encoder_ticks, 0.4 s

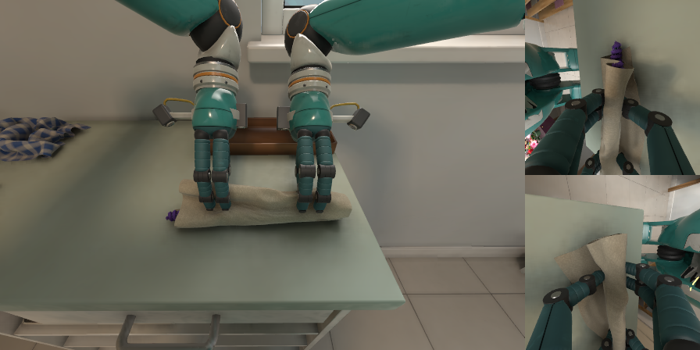R joints 78 24 -80 58 112 -100 -131, 381 -66 831, -66 1 -75, -75 1 66, 23, tips 0 -20 144, 12 20 146, -12 20 145. L joints 93 26 -107 66 -47 82 44, 380 64 833, -59 1 -81, 81 -1 -59, 0, tips 0 11 145, 12 -1 147, -12 -4 146. Torso joints 486. Base. Head 0 42. Camera 192 0 1049, 74 0 -67, 0 -100 0
2933,2325,1140,2712,3326,907,560,23,0,-20,144,12,20,146,-12,20,145,3111,2345,825,2800,1517,2982,2546,0,0,11,145,12,-1,147,-12,-4,146,486,0,0,2048,2047,2526

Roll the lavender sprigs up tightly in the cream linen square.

2937,2332,1142,2724,3317,917,566,24,0,-22,145,12,21,147,-12,22,147,3125,2361,819,2844,1494,2938,2569,0,0,10,145,12,-5,146,-12,-7,146,486,0,0,2048,2047,2526
